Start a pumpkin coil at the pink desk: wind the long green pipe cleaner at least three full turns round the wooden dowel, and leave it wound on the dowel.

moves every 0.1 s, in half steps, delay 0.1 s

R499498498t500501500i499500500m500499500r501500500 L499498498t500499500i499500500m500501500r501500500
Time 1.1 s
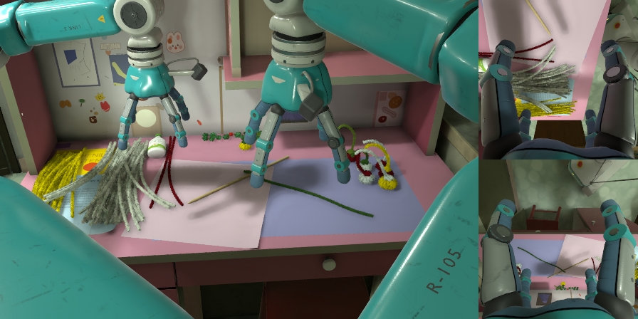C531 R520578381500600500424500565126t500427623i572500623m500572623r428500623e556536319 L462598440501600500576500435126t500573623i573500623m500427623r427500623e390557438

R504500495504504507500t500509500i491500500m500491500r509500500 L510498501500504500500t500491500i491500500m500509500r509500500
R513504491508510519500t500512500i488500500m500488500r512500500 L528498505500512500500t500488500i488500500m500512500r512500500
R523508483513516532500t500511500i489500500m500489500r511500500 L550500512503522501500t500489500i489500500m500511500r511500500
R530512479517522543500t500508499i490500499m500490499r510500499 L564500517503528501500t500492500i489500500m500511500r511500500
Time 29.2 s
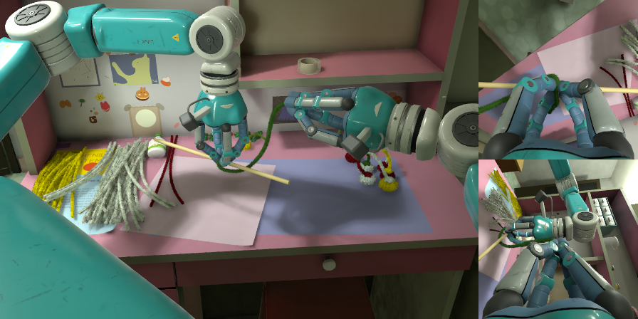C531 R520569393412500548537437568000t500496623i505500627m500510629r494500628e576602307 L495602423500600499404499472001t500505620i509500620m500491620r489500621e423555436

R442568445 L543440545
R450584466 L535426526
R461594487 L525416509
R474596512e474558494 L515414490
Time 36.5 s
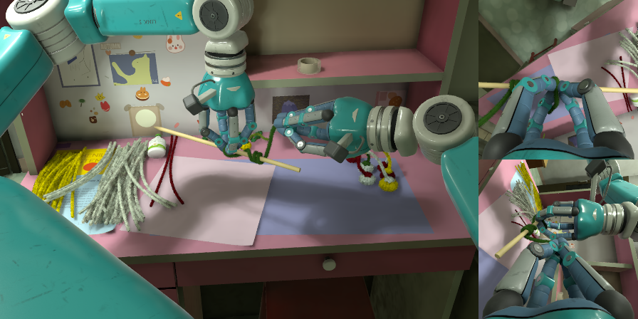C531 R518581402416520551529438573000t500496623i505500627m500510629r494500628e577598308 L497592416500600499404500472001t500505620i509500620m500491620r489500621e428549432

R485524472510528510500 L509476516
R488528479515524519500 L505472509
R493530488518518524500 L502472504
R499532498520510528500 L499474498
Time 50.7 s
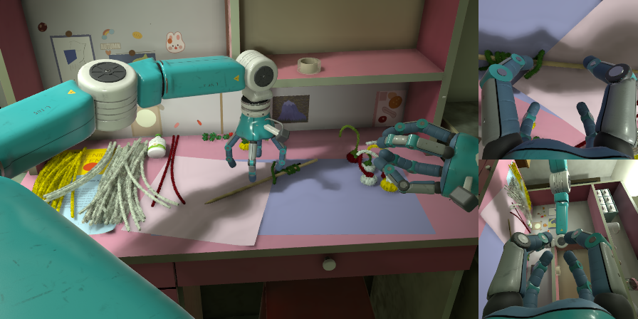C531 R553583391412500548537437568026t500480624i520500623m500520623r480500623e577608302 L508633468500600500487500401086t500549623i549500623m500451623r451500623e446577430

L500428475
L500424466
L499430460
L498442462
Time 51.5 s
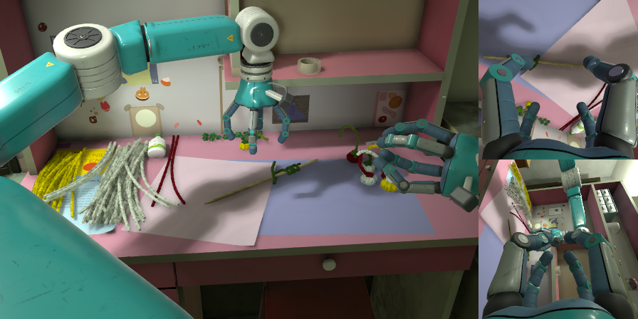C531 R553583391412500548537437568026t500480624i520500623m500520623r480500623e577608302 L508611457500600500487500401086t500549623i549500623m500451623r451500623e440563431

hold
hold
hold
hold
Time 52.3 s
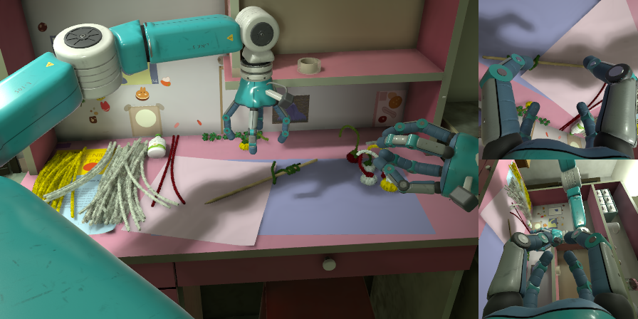C531 R553583391412500548537437568026t500480624i520500623m500520623r480500623e577608302 L508611457500600500487500401086t500549623i549500623m500451623r451500623e440563431

done
